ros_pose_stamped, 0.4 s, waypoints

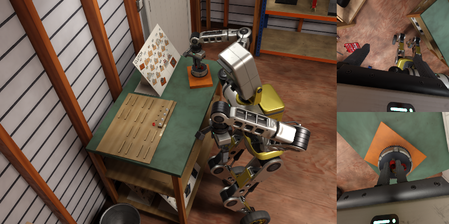R 117 -583 132, -1 1 -100, 60 -80 -1, 16. L 283 287 466, 0 0 -100, 0 -100 0, 110. Base. Camera 550 981 1527, -9 -66 -75, -97 24 -10
right_pose: {position: {x: 0.1166, y: -0.5828, z: 0.1321}, orientation: {x: -0.950, y: -0.313, z: 0.002, w: 0.006}}
right_gripper: {position: 0.0155}
left_pose: {position: {x: 0.2831, y: 0.2869, z: 0.4662}, orientation: {x: -1.000, y: 0.000, z: 0.000, w: 0.000}}
left_gripper: {position: 0.1100}
base: {forward: 0.0000, left: 0.0000, turn_left: 0.000}

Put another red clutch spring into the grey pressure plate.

right_pose: {position: {x: 0.1180, y: -0.5830, z: 0.1285}, orientation: {x: -0.948, y: -0.317, z: 0.001, w: 0.005}}
right_gripper: {position: 0.0005}
left_pose: {position: {x: 0.2830, y: 0.2870, z: 0.4662}, orientation: {x: -1.000, y: 0.000, z: 0.000, w: 0.001}}
